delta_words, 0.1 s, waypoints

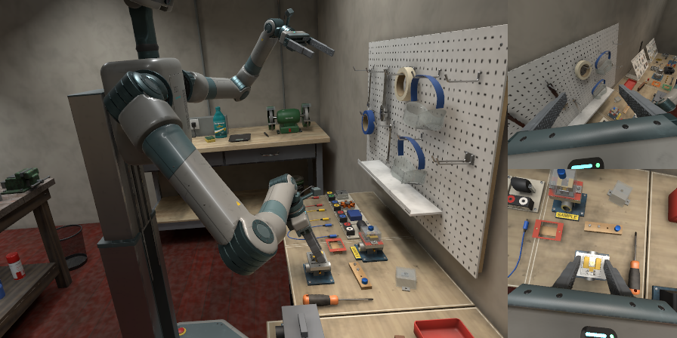R 157 618 938, 39 92 -1, -1 0 -100, 56. L 259 7 1355, 63 46 -63, -70 0 -71, 128. Base. Camera 700, -3 32 95, 100 9 0

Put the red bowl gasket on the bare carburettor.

R left 1 up 5 tipaway 0 L down 1 tipaway 0 B500500500
